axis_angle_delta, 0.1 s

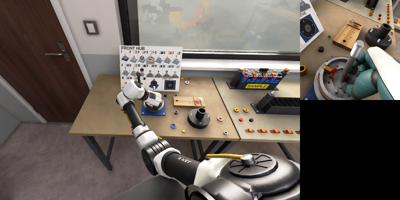R 532 -307 67, 31 -16 -94, -46 -89 0, 12, tips 15 27 124, 15 66 125, 6 44 74, -10 40 66, -21 39 60. Base. Head -27 46. Camera 68 -39 653, 61 -31 -73, -45 -89 0

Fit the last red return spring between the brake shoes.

position: 0.0 0.1 -0.4; rotation: 0.90 0.32 0.30 0.3; gripper: 1.3; thumb: 0.0 0.0 0.1; index: -0.1 0.1 0.1; middle: 0.0 0.0 0.0; ring: 0.0 0.0 0.0; little: 0.0 0.0 0.0
base: 0.0 0.0 0.0
